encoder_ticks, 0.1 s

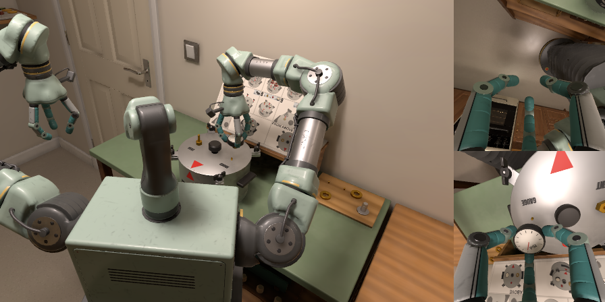R joints 128 20 -116 88 -87 110 -172, 473 -115 231, -12 -10 -99, 96 23 -14, 48, tips 0 -32 147, 28 16 147, -28 16 146. L joints 154 65 -110 114 -112 150 -85, 302 353 329, 0 0 -100, 24 -97 0, 41, tips 0 29 146, 25 -14 146, -25 -14 146. Torso joints 313. Base. Camera -371 -131 771, 82 4 -57, 8 -100 4
3507,2271,731,3048,1059,3304,93,48,0,-32,147,28,16,147,-28,16,146,3798,2783,797,3342,776,3759,1078,41,0,29,146,25,-14,146,-25,-14,146,313,0,0,2048

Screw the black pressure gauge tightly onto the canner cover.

3502,2274,735,3061,1058,3296,108,33,0,-18,142,10,5,140,-12,5,139,3797,2783,797,3342,777,3758,1078,42,0,29,146,25,-15,146,-25,-14,146,313,0,0,2048
